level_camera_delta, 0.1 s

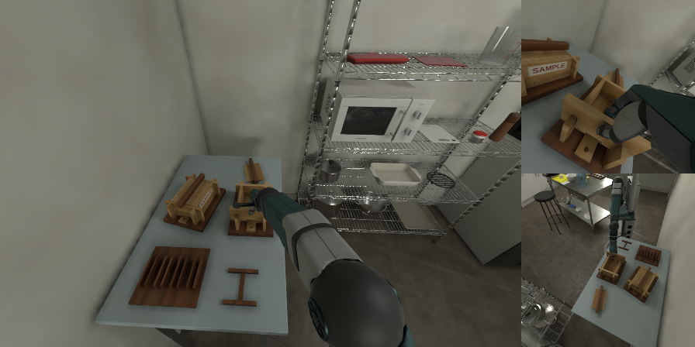R -39 631 498, -26 97 2, 5 -1 100, 7, tips 15 34 124, 21 56 126, 4 56 125. Base. Head 65 41. Camera 1609, 0 66 75, 100 0 0

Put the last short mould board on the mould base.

R500504499500500500493t501518494i499487495m501493497 B500500500
